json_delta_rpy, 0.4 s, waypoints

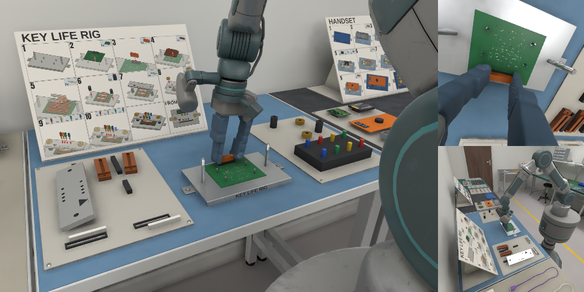R 557 112 30, -6 14 -99, -35 92 15, 35. Base. Camera -105 198 396, 88 -11 -45, -12 -99 2

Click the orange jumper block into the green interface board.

{"arm": {"position": {"x": 0.8, "y": -0.1, "z": 2.3}, "rotation": {"roll": 0.2, "pitch": 0.1, "yaw": 0.3}, "grip": 0.31}, "base": {"forward": 0.3, "left": -0.4, "turn_left": 0.0}}
